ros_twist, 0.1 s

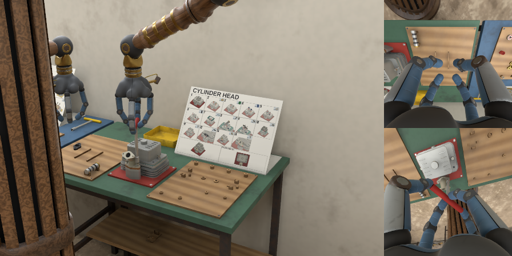R 417 211 224, 0 0 -100, -67 -75 0, 103, tips 0 -61 178, 14 0 178, 0 61 178, -13 0 178. L 313 530 190, 0 0 -100, -91 42 0, 42, tips 0 31 179, 31 0 179, 0 -30 179, -31 0 179. Base. Camera -438 -1083 807, 61 70 -36, 75 -66 0

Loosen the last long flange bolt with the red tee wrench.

right_twist: {linear: {x: 0.004, y: -0.001, z: 0.007}, angular: {x: 0.01, y: 0.00, z: -1.81}}
right_gripper: {position: 0.088}
right_thumb: {thumb_x: 0.000, thumb_y: 0.000, thumb_z: 0.000}
right_index: {index_x: 0.000, index_y: 0.000, index_z: 0.000}
right_middle: {middle_x: 0.000, middle_y: 0.000, middle_z: 0.000}
right_ring: {ring_x: 0.000, ring_y: 0.000, ring_z: 0.000}
left_twist: {linear: {x: 0.000, y: 0.000, z: 0.000}, angular: {x: 0.00, y: 0.00, z: 0.00}}
left_gripper: {position: 0.042}
left_thumb: {thumb_x: 0.000, thumb_y: 0.000, thumb_z: 0.000}
left_index: {index_x: 0.000, index_y: 0.000, index_z: 0.000}
left_middle: {middle_x: 0.000, middle_y: 0.000, middle_z: 0.000}
left_ring: {ring_x: 0.000, ring_y: 0.000, ring_z: 0.000}
cmd_vel: {linear: {x: 0.000, y: 0.000}, angular: {z: 0.00}}
